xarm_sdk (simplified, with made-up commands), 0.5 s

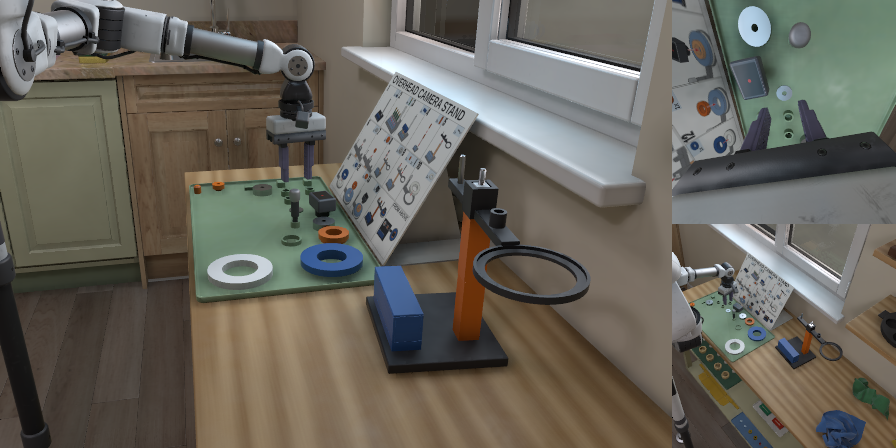R 612 440 85, -1 -1 -100, -93 -38 1, 39. Base. Camera 630 -788 492, 5 92 -39, 100 -5 1
arm.set_servo_cartesian([611.5, 440.2, 85.1, 179.4, -0.2, -67.9])
arm.set_gripper_position(304)
base.move(0.0, 0.0, 0.0)

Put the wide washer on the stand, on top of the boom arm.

arm.set_servo_cartesian([610.1, 444.1, 63.3, 179.8, 0.0, -67.5])
base.move(-0.1, 0.2, 0.0)
